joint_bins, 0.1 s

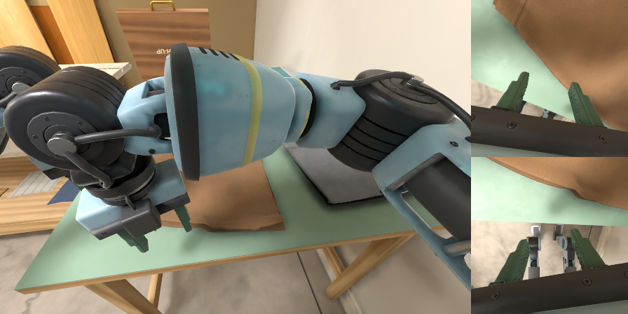R joints 137 -2 -83 94 -79 100 -100, 404 77 108, 2 -8 -100, 29 -95 9, 60. L joints 130 43 -78 104 -82 99 81, 518 191 112, 3 -8 -100, 31 -95 9, 58. Torso joints 276. Base. Head -9 39. Camera 238 -13 387, 77 -12 -63, -15 -99 0

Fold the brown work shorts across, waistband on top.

128 125 129 128 128 128 122 129 128 127 128 129 128 128 138 135 128 128 128 128 128 128
